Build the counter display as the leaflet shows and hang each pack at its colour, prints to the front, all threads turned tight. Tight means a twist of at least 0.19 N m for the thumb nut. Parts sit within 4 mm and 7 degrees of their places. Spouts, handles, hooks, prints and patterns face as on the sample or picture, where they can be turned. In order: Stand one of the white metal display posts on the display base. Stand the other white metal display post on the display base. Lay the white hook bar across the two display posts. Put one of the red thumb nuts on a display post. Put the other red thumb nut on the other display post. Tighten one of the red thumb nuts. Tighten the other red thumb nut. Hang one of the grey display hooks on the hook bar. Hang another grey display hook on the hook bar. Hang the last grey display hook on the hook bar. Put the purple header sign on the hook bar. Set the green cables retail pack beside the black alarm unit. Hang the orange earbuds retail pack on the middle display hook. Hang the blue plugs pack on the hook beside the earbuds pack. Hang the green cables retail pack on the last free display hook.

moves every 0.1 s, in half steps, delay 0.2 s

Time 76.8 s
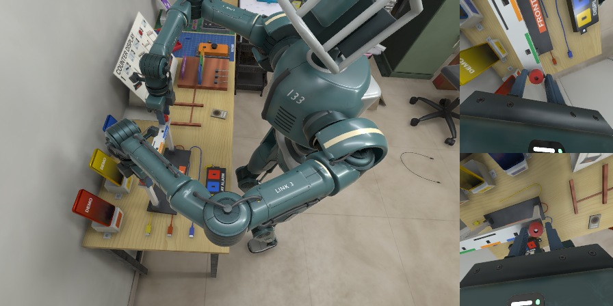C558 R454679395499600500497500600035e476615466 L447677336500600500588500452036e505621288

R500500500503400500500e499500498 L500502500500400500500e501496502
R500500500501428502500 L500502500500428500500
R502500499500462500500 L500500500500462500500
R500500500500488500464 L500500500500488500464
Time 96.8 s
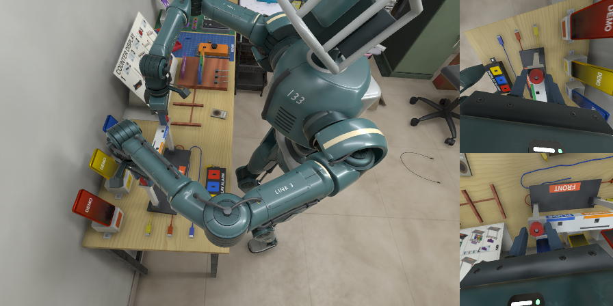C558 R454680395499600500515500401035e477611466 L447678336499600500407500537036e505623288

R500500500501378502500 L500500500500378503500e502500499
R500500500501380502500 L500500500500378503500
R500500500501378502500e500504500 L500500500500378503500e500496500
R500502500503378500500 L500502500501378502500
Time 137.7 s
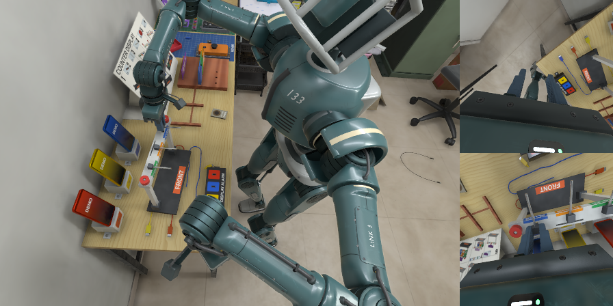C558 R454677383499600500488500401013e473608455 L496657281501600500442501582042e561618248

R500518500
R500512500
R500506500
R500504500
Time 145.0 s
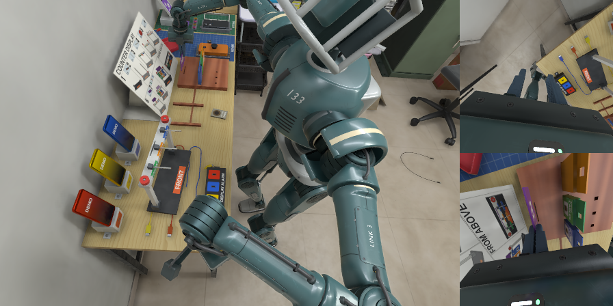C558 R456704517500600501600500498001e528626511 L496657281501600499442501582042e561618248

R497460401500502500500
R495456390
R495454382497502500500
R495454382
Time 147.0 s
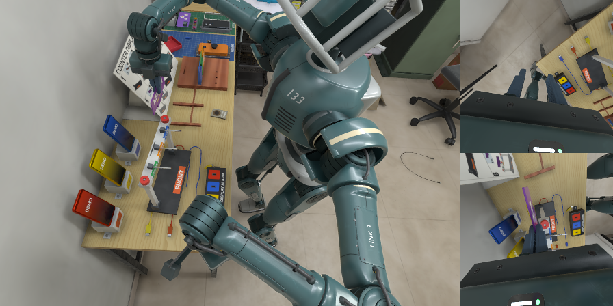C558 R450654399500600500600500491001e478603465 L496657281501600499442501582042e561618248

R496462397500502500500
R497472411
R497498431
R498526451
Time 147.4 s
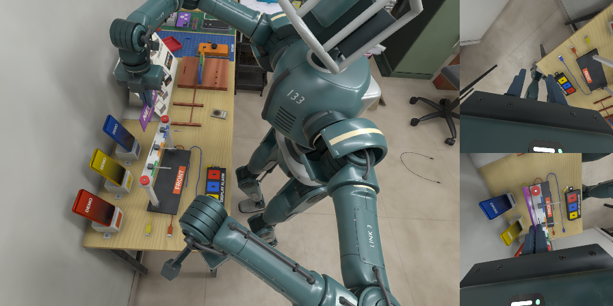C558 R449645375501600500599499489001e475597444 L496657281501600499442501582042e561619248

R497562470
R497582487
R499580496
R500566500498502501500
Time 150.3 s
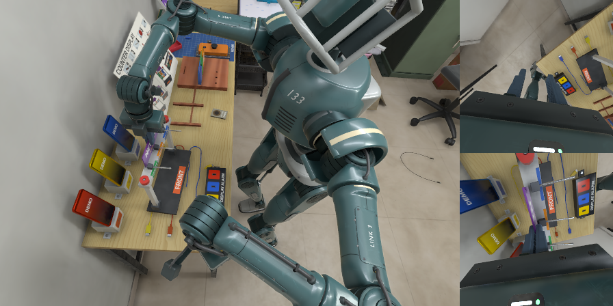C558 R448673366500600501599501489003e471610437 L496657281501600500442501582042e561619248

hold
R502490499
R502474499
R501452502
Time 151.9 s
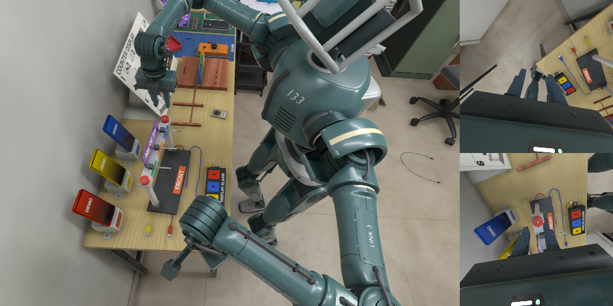C558 R456667404500600499600500491027e483609478 L496657281501600500442501582042e561618248

R522534620
R523534617500498500500
R522536620
R521534618503498500500
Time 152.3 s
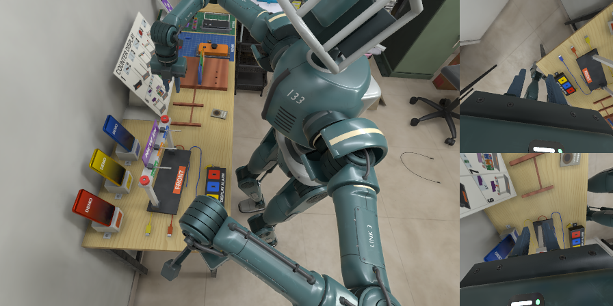C558 R460673426500600500600500492027e495614493 L496657281501600500442501582042e561618248

R521534618
R523534617500498500500
R523536621
R522536620
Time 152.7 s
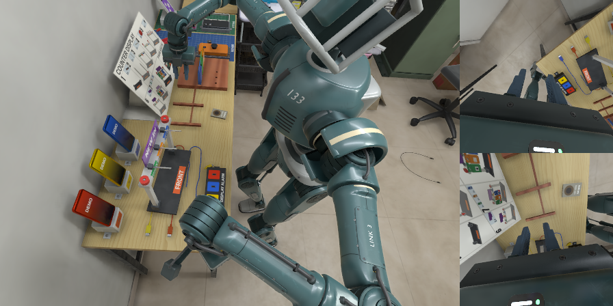C558 R465682455500600500600500493027e521624509 L496657281501600500442501582042e561618248

R521534618503498500500e585526515
R522534620
R523534617500498500500
R523534617
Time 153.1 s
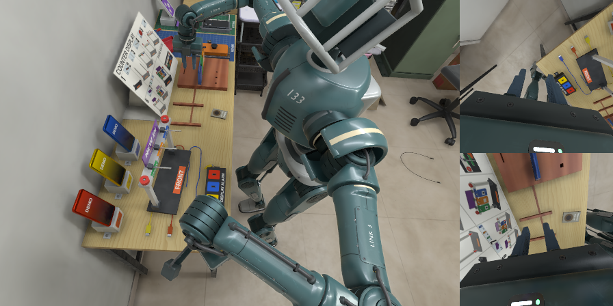C558 R470689481500600500600500495027e540629513 L496657281501600500442501582042e561619248

R521534618500498500500e543512500
R520532614e534512499
R519530602501498502500e522508498
R517524583e514502499
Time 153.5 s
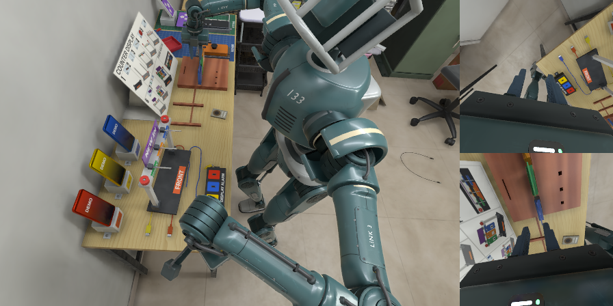C558 R475696503500600499600500496027e548631513 L496657281501600500442501582042e561619248

R513520566e507502499
R506520543
R503524523
R502522509
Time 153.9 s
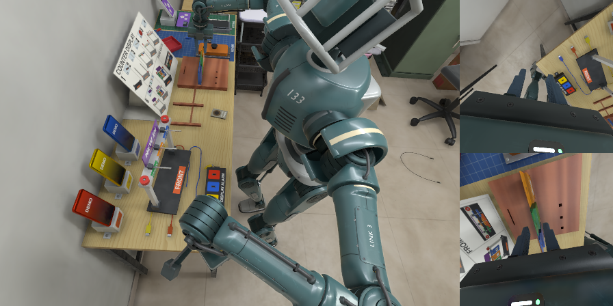C558 R479702523500600499600500496027e552632513 L496657281501600500442501582042e561619248

R500514503
R500508500
hold
hold
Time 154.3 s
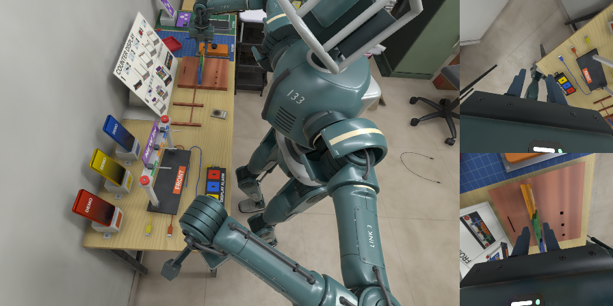C558 R479706525500600499600500497027e551632513 L496657281501600500442501582042e561619248

hold
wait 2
R499506498
R497514500502498499500
R497526500
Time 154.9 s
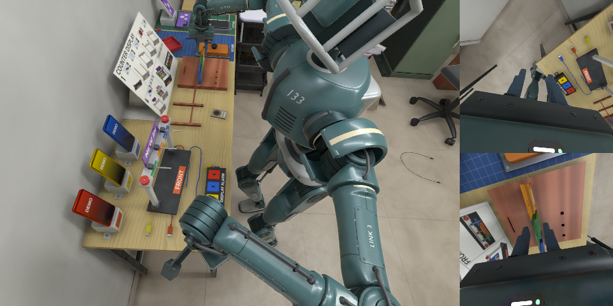C558 R479706524500600500600500497027e551632513 L496657281501600500442501582042e561619248

R496536498
R494538499
R496532501500498500500
R497520500
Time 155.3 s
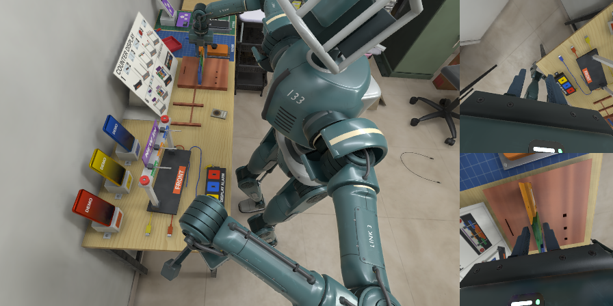C558 R478713524501600500600499497027e547631513 L496657281501600500442501582042e561619248

R499508498
R500502500
hold
R500500500500500500497
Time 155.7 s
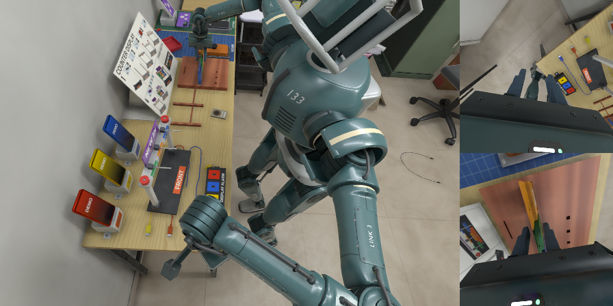C558 R478716524501600500600499498027e545630513 L496657281501600500442501582042e561619248

R500500500500500500496
hold
R500500500500500500497
hold
R500500500500500500497
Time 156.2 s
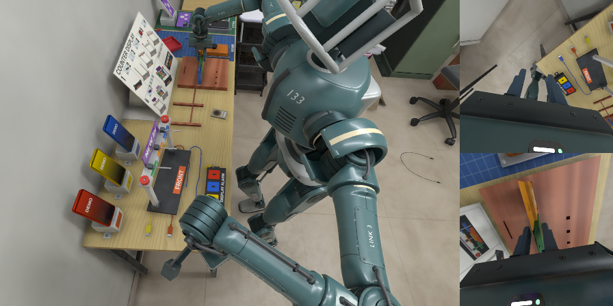C558 R478716524501600500600499498020e545630513 L496657281501600500442501582042e561619248

hold
R500500500500500500497
hold
R500500500500500500497
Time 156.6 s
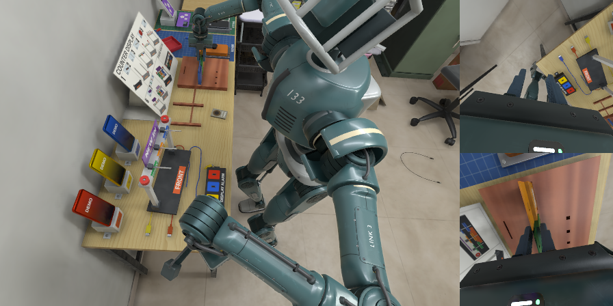C558 R478716524501600500600499498017e545630513 L496657281501600500442501582042e561619248

hold
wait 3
R500490500e507506499
R500476500e510508500
R500452500e520504500
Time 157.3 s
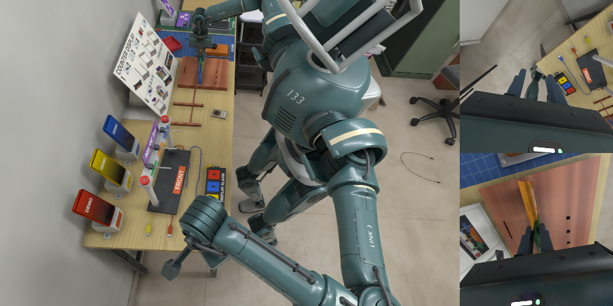C558 R478715524501600500600499498013e546631513 L496657281501600499442501582042e561619248

R502430499e523500500
R502410499e520502500
R500398497e517502499
R501396492500496500500e510498500
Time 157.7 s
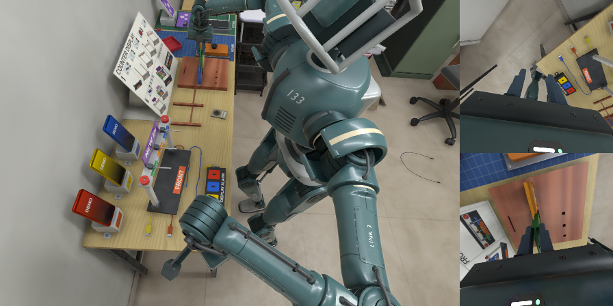C558 R478704524501600500600499498013e549631513 L496657281501600499442501582042e561619248

R501404482500490500500e503496500
R501422462500482500500e500498500
R500442442499472498500e500500500
R502462418499462498500e493500501
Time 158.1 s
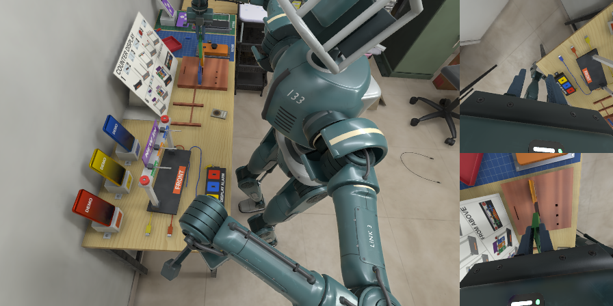C558 R478681520500600500600500505013e552631513 L496657281501600499442501582042e561618248

R500476399500452500500e490502500
R500482383500444500500
R499482379500442500500
R501484375499442498500
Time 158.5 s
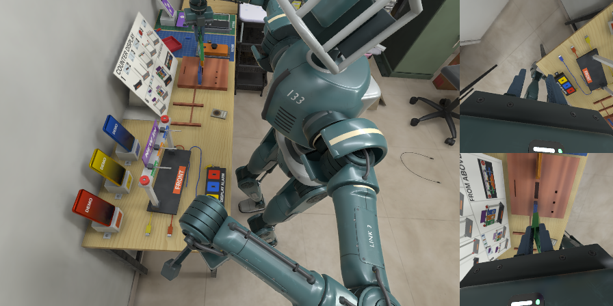C558 R478675503500600501594499533013e552632513 L496657281501600499442501582042e561619248

R501484375499442498500
R501484375499440498500
R501482375500440500500
R501482375498442501500
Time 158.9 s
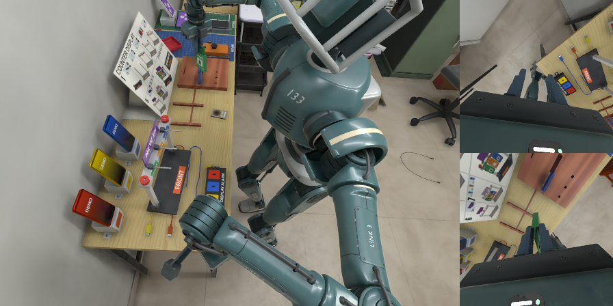C558 R478671473501600501567498574013e540627513 L496657281501600499442501582042e561618248

R500482373497440500500
R500482373499440498500
R500482370499440498500e384462451
R500482373497442500500e388454438
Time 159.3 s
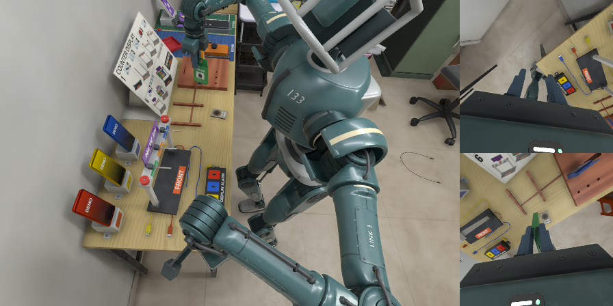C558 R479667446501600501529498596013e519622508 L496657281501600499442501582042e561618248

R500480373497440500500
R501482375499442498500
R502484382500444500500
R501490426498466501500
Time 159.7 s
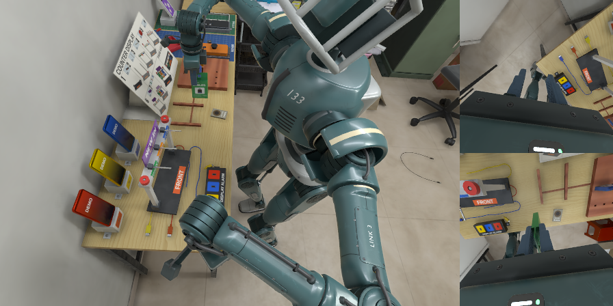C558 R479663419501600501486499599013e495613492 L496657281501600499442501582042e561618248

R500496474497488500500
R499498498
hold
R500498490500498500500
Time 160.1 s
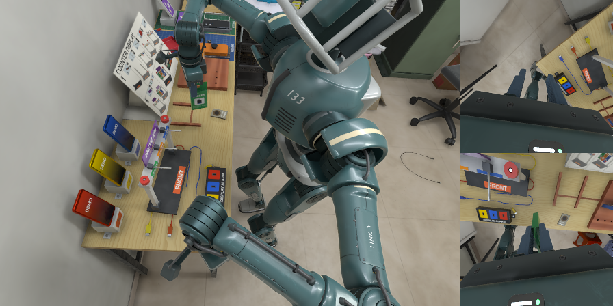C558 R479662410501600501470499595013e488611484 L496657281501600499442501582042e561618248

R501492449500476500500
R501486403500454500500e446472408
R500482376500442500500
R500482373498440501500
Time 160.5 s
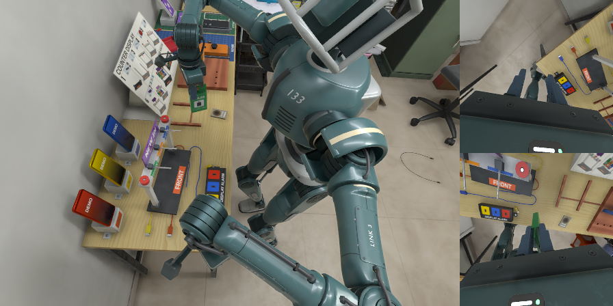C558 R479660399501600501454500589013e481608474 L496657282501600499442501582042e561618248

R503482376497442500500
R504482378498442501500
R503480376498440501500e486490374
R501482378498442501500e498488380
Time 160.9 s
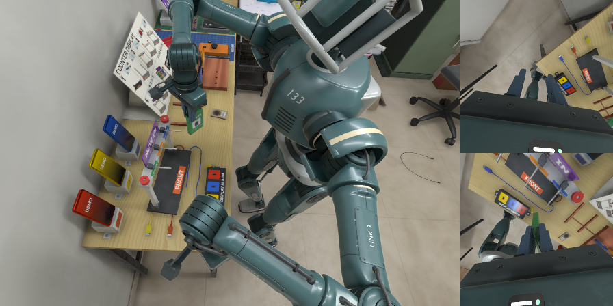C558 R479657376501600501424500565013e474606454 L496657281501600499442501582042e561619248

R498486387498446501500
R497496401498452501500
R491516423499462498500
R484538444499472498500
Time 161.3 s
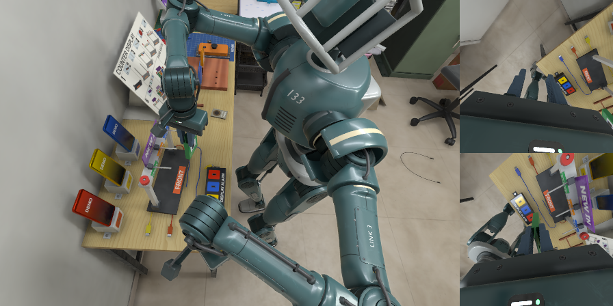C558 R479654348500600501403500525013e473604423 L496657281501600499442501582042e561618248

R475566468498484501500
R470588488
R469596499498498501500
R471594502
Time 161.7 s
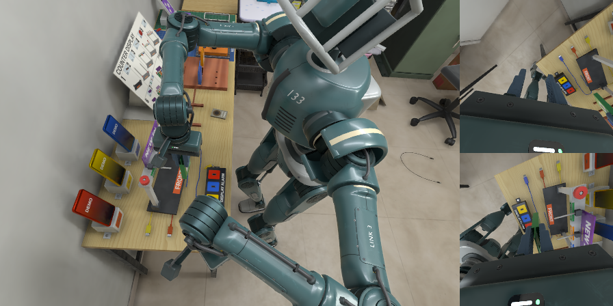C558 R475667340501600501401500512013e473612415 L496657281501600499442501582042e561619248

R476576501
R481556502
R491532502
R494514502
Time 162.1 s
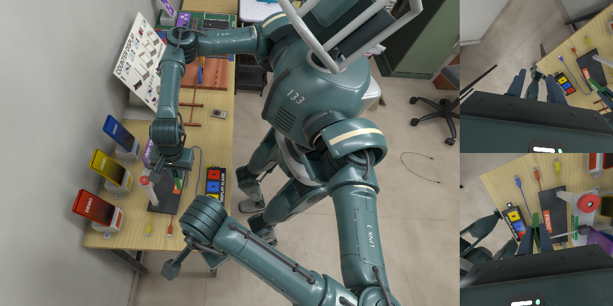C558 R470682340501600500401501511013e472620415 L496657281501600499442501582042e561619248

hold
hold
hold
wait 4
R496498501
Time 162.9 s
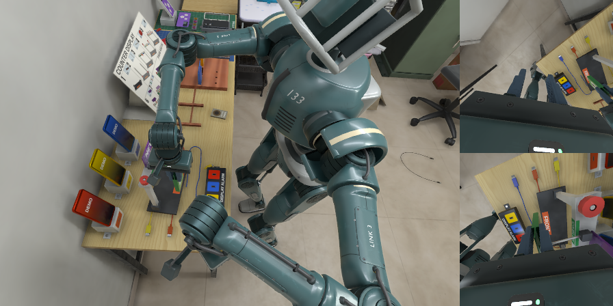C558 R469685341500600500401500511013e472622415 L496657281501600500442501582042e561619248

R491496502501502502500
hold
hold
hold
R500500500502500499510
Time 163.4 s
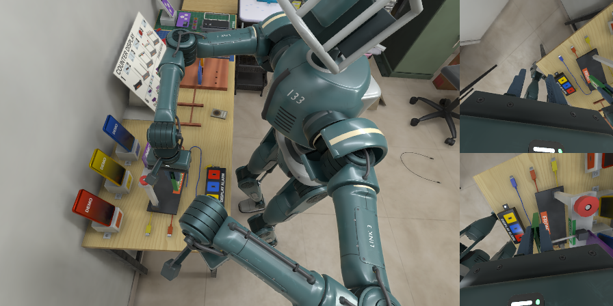C558 R468685341500600501401500512013e472622415 L496657281501600500442501582042e561619248

hold
hold
hold
R500494500
R500480500
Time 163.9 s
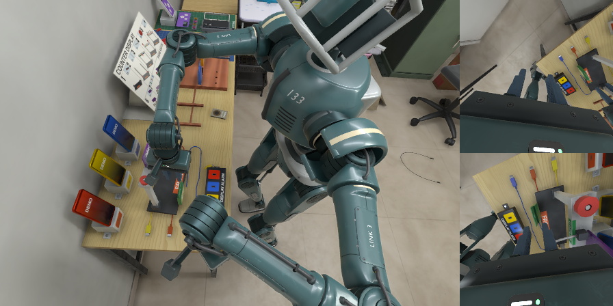C558 R468685341500600501401500512023e472622415 L496657281501600500442501582042e561619248

R501454502
R500428503
R500420510500504500500
R501434524500512500500
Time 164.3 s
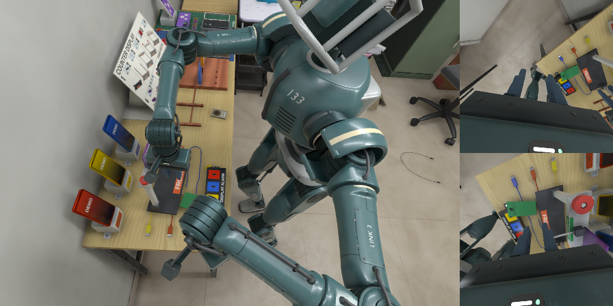C558 R468678341500600501401500512023e472617415 L496657281501600500442501582042e561619248

R503460546500520500500
R503486569500530500500
R504504590500538500505
R505514608500546500500
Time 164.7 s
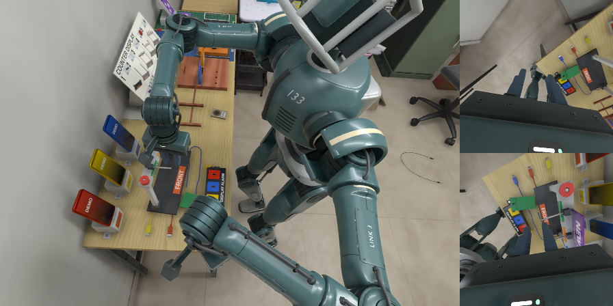C558 R468666348500600501403500523023e471612425 L496657281501600500442501582042e561619248

R505518620502552499500
R505518623502554499500
R506518625502556499500
R506518625502554499500e535506623
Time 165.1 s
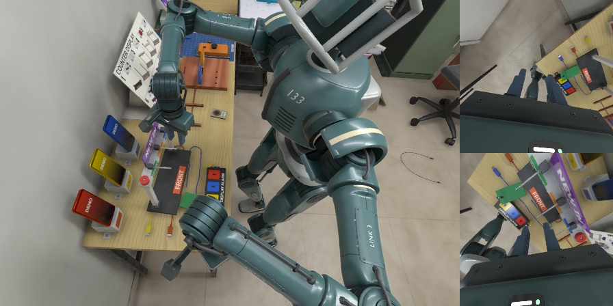C558 R470669372500600501416500555028e471613450 L496657281501600500442501582042e561619248

R506520628502554499500e546508621
R506518625500554500500e558510617
R506518625502556499500
R506518625502554499500
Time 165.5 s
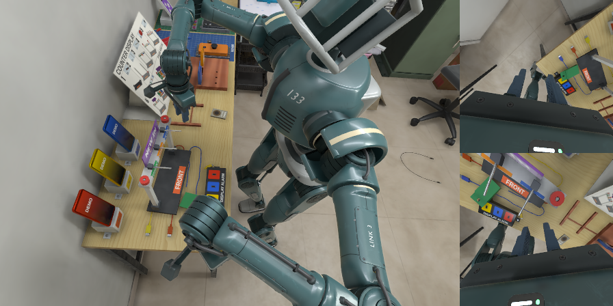C558 R471672395500600500441500580028e478615469 L496657281501600500442501582042e561618248

R506518625502554499500
R506516625500554500500
R505516623500554500500
R506516625502554499500
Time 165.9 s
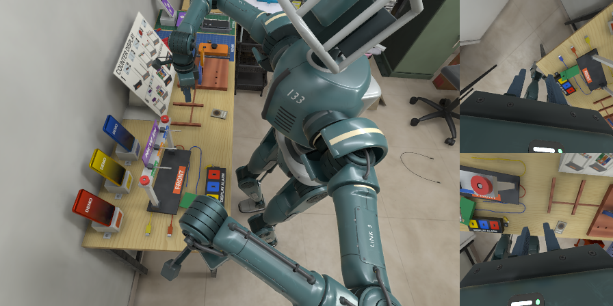C558 R473676425501600500483500599028e501620498 L496657281501600500442501582042e561618248

R506516625503554500500
R506518625503554500500
R505518623500554500500
R506516625500554500500e596516519
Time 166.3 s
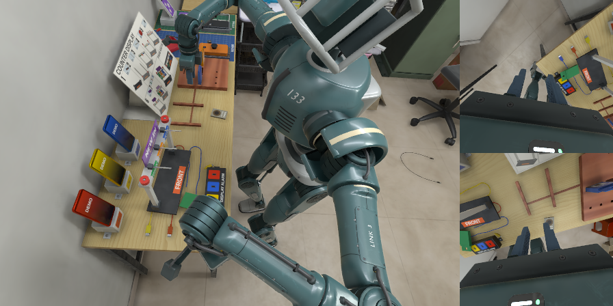C558 R474680452500600500523500597028e525624510 L496657281501600500442501582042e561618248

R506516628500554500500e587520511
R506516625500554500500
R505516623502554499500
R506518625503554500500
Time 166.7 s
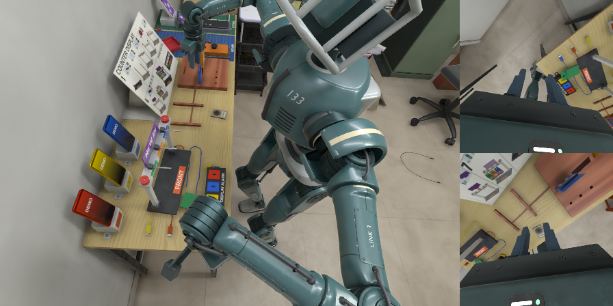C558 R475683478501600499559500580028e544627513 L496657281501600500442501582042e561618248

R506516625501554502500e537506499
R507516623500554500500e522510498
R505516623500554500500e512508499
R505516623503554500500e500500500
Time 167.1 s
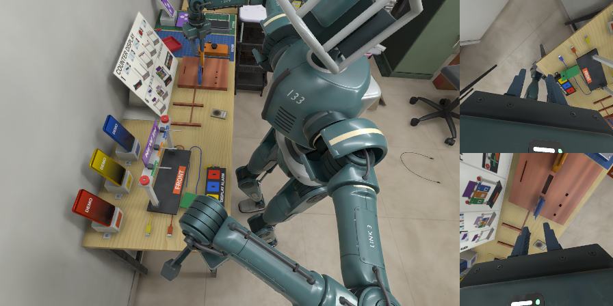C558 R477687505501600500586500550028e552629513 L496657281501600500442501582042e561619248

R504516613503548500500e493498501
R503514599500542500500e483500501
R501516580500534500500e480500500
R500526556501526502500
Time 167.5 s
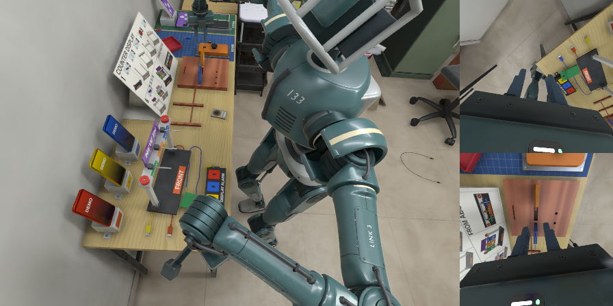C558 R479690531501600500599499515028e550629513 L496657281501600500442501582042e561619248

R499540534503516500500
R498552517
R496552505501502502500
R498538501
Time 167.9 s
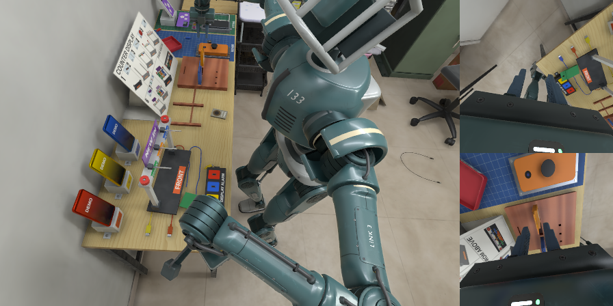C558 R479696541501600500600499498028e547628513 L496657281501600500442501582042e561619248

R500520500
hold
hold
hold
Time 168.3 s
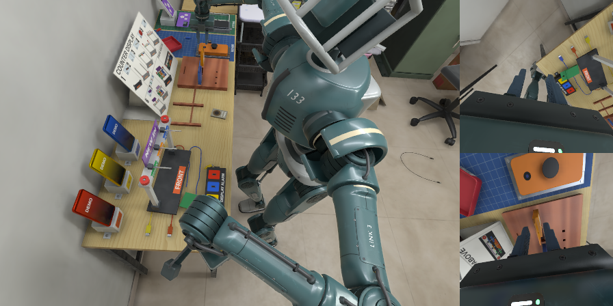C558 R479704542500600500600500497028e545628513 L496657281501600500442501582042e561619248

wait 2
R500506500
R500514500
R499528498499500498500
R499538498
